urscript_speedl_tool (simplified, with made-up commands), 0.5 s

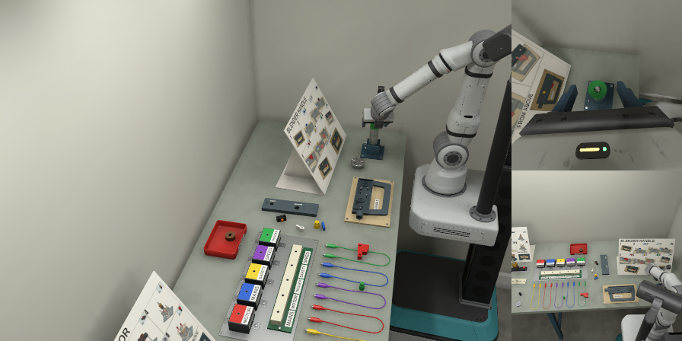R 412 1130 1820, 4 76 64, 100 0 -6, 75. Base. Camera 1269, -3 59 81, 100 5 0

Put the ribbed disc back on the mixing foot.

speedl(in_tool([0.011, -0.029, -0.072, 0.02, -0.26, -0.04]), a=5)
rq_move(80)
set_base([0.000, 0.000, 0.000])
